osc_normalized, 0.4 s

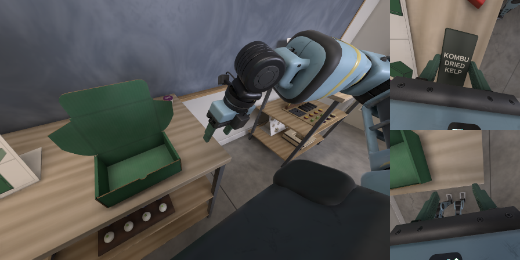R 401 -243 151, 23 13 -96, 3 -99 -13, 70. L 482 543 71, 0 -21 -98, -100 3 -1, 58. Base. Camera 186 -41 431, 64 -37 -68, -50 -87 0

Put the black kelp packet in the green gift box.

[0.000, 0.000, 0.000, 0.000, 0.000, 0.000, -0.26, 0.003, -0.431, 0.055, 0.000, 0.000, 0.000, 0.12, 0.000, 0.000, 0.000]
